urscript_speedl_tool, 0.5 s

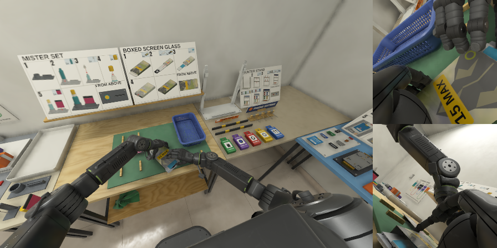R -73 609 331, -78 61 12, -61 -79 10, 64, tips 13 1 105, 18 78 106, 4 78 106, -11 79 103, -23 80 90. L -150 638 398, 0 100 0, -70 -1 -71, 81, tips 12 13 102, 18 -92 103, 3 -90 105, -11 -90 102, -23 -85 87. Base. Camera 662, 0 71 71, 100 0 0

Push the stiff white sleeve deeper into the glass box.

speedl(in_tool([-0.017, 0.015, 0.021, 0.00, 0.00, 0.00]), a=5) # right
rq_move(45) # right
set_thumb([-0.002, -0.002, -0.001]) # right
set_index([0.000, 0.000, 0.000]) # right
set_middle([0.000, 0.000, 0.000]) # right
set_ring([0.000, 0.000, 0.000]) # right
set_little([0.000, 0.000, 0.000]) # right
speedl(in_tool([0.000, 0.000, 0.000, 0.00, 0.00, 0.00]), a=5) # left
rq_move(13) # left
set_thumb([0.000, 0.000, 0.000]) # left
set_index([0.000, 0.000, 0.000]) # left
set_middle([0.000, 0.000, 0.000]) # left
set_ring([0.000, 0.000, 0.000]) # left
set_little([0.000, 0.000, 0.000]) # left
set_base([0.000, 0.000, 0.000])
